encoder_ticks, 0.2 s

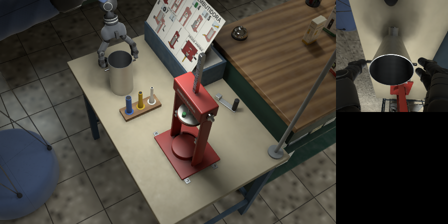R joints 113 -10 -120 94 -71 15 161, 690 174 191, 13 -25 -96, 88 48 0, 134, tips 0 -79 177, 15 78 178, -15 77 179. Torso joints 694. Base. Camera 848 -966 1387, 5 58 -81, 100 0 5
3331,1934,677,3121,1244,2219,3876,134,0,-79,177,15,78,178,-15,77,179,694,0,0,2048

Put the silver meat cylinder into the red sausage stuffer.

3331,1930,676,3116,1239,2225,3878,113,0,-67,177,15,65,178,-15,66,178,694,0,0,2048
